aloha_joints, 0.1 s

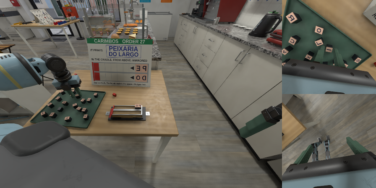R joints 138 52 -80 123 -68 104 -106, 400 -220 214, 0 0 -100, 0 -100 0, 110. L joints -22 90 48 102 89 -84 51, 414 549 32, 1 0 -100, 62 -78 0, 29. Torso joints 338. Base. Camera 211 33 440, 64 29 -71, 41 -91 0
[-0.379, 1.576, 0.845, 1.781, 1.551, -1.475, 0.888, 0.26, 2.414, 0.908, -1.391, 2.140, -1.192, 1.812, -1.847, 1.00, 0.338, 0.000, 0.000, 0.000]

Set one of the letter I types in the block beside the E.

[-0.383, 1.577, 0.839, 1.779, 1.551, -1.464, 0.887, 0.26, 2.414, 0.908, -1.391, 2.140, -1.192, 1.812, -1.847, 1.00, 0.338, 0.000, 0.000, 0.000]
